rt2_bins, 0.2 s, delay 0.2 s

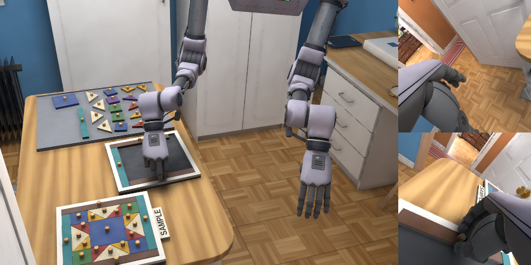R 497 -249 33, 2 3 -100, 93 37 3, 16, tips 14 31 125, 22 63 125, 5 62 125, -11 41 61, -27 38 55. L 594 186 104, 0 0 -100, -100 0 0, 96, tips 15 12 123, 26 -105 124, 5 -106 125, -16 -106 122, -40 -102 103. Base. Camera 1490 77 894, -81 -17 -56, -21 98 1

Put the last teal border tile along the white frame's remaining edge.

0 128 128 135 128 128 128 193 127 129 128 128 128 128 128 128 128 128 128 129 128 128 129 128 128 128 128 128 128 0 128 128 128 128 128 128 128 128 128 128 128 128 128 128 128 128 128 128
